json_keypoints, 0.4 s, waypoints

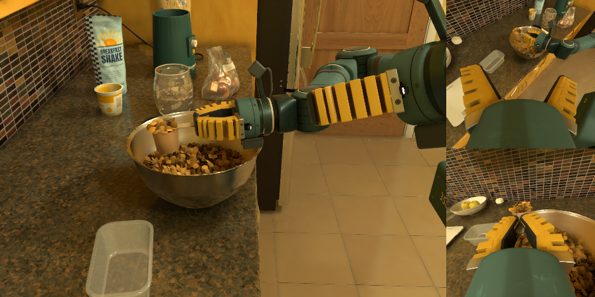R 632 -119 185, 98 18 -6, 18 -98 2, 1. L 447 138 340, 60 -65 -47, -77 -63 -10, 87. Camera 563 569 520, 4 -87 -49, -100 -4 -1
{"right": {"points": [514.6, -140.5, 192.2, 630.5, -108.6, 184.6, 634.3, -129.1, 184.9]}, "left": {"points": [375.1, 215.9, 395.5, 405.6, 103.8, 334.2, 487.9, 171.2, 345.1]}}

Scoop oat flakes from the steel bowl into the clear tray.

{"right": {"points": [529.9, -77.5, 190.9, 647.4, -51.0, 193.9, 650.2, -71.6, 193.7]}, "left": {"points": [375.1, 216.1, 395.5, 405.6, 103.9, 334.2, 488.0, 171.4, 345.2]}}
